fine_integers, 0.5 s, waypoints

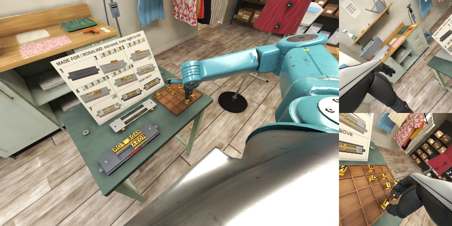R 434 -409 66, 1 0 -100, 54 -84 0, 26, tips 15 26 124, 24 67 126, 7 68 125. L 504 352 420, 0 0 -100, -100 0 0, 96, tips 15 12 123, 21 -106 124, 4 -106 125. Base. Head -38 52. Camera 120 -46 519, 49 -38 -79, -61 -79 0
43420,-40880,6603,30155,8775,83,2641,1502,2607,12401,2417,6741,12572,661,6754,12543,50375,35248,41979,-22220,22208,-2,9600,1523,1199,12310,2117,-10566,12424,412,-10620,12530,0,0,0,-6603,9061

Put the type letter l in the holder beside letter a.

43500,-41039,4018,30207,8527,38,2640,1501,2619,12401,2416,6748,12570,660,6761,12539,50355,35274,41980,-22222,22211,-2,9600,1523,1199,12310,2117,-10566,12424,412,-10620,12530,1,1,0,-6581,9054
